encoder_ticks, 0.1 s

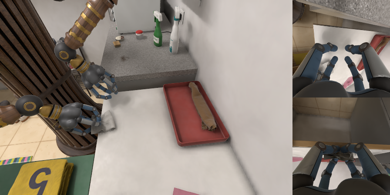R joints 92 69 -140 144 8 -48 1, 447 -187 834, 57 37 -73, 5 87 48, 11, tips 0 -17 174, 13 -3 172, -1 14 171, -14 0 172. L joints -2 104 -128 133 61 -80 42, 448 -15 897, 47 17 -87, 11 96 25, 41, tips 0 31 179, 30 0 179, 0 -30 179, -31 0 179. Torso joints 340. Base. Camera 834 -444 1419, -26 62 -74, 94 33 -5
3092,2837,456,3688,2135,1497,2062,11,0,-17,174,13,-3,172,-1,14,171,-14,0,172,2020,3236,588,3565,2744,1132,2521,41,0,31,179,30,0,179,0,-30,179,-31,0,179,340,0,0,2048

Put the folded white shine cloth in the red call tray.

3093,2839,456,3690,2135,1497,2062,0,0,-14,173,9,0,170,0,10,170,-8,0,170,2020,3236,588,3565,2744,1132,2521,42,0,31,180,30,0,179,0,-30,179,-31,0,179,340,0,0,2048
